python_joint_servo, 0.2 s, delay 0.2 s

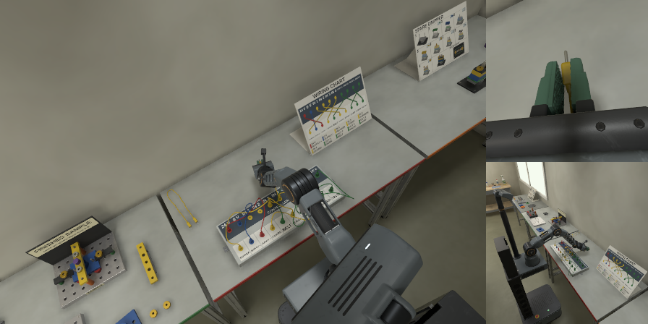R joints 3 60 85 -147 26 -22, 721 -83 68, 80 -29 -52, -33 -94 1, 12. Torso joints 581. Base. Camera -36 319 1287, 55 -22 -81, -54 -83 -13
arm.servo_j([0.056, 1.044, 1.486, -2.562, 0.455, -0.390])
arm.gripper.move(0.012)
torso.move(0.581)
base.move(0.000, 0.000, 0.000)

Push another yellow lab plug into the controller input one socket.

arm.servo_j([-0.027, 0.760, 1.628, -2.020, 0.419, -0.886])
arm.gripper.move(0.000)
